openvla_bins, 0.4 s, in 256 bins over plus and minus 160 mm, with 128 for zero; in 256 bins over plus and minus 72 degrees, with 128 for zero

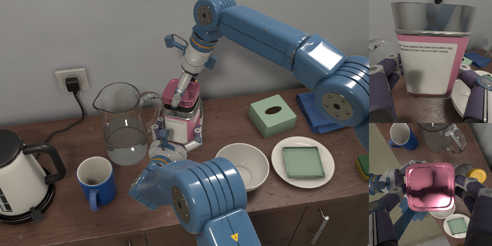R -7 -81 1027, -31 64 70, 30 -63 71, 81, tips 0 -49 145, 12 49 147, -12 49 147. L -7 8 1097, 31 -61 73, 95 19 -25, 72, tips 0 46 145, 12 -44 146, -12 -44 147. Camera 1074, 0 -64 -77

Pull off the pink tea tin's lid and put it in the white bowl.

146 124 120 129 128 129 134 128 128 128 128 128 128 128 128 128 128 128 128 128 128 128 116 128 128 128 128 128 128 128 128 128
